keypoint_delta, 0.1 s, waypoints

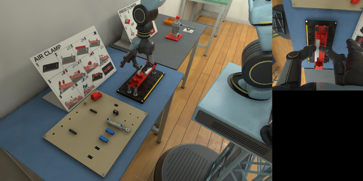R 53 540 750, 0 100 -1, -87 1 50, 7, tips 0 -16 176, 30 100 175, 0 14 178, -30 95 176. Camera 1547, 3 68 73, 100 -5 0

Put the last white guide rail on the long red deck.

R505497535493500506505500499t500507497i500499500m500490496r500499500
